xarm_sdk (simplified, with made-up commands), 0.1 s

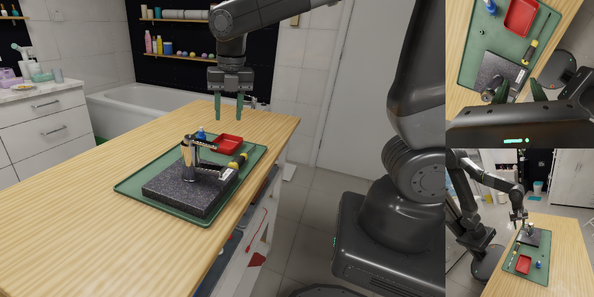R 498 8 195, 3 -4 -100, -86 -51 0, 44. Base. Camera 240 570 419, 38 -80 -47, -89 -45 3
arm.set_servo_cartesian([498.2, 7.7, 194.8, -179.8, -2.8, -59.6])
arm.set_gripper_position(339)
base.move(0.0, 0.0, 0.0)

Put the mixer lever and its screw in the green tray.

arm.set_servo_cartesian([513.2, 53.1, 196.4, -179.7, -5.3, -31.6])
arm.set_gripper_position(316)
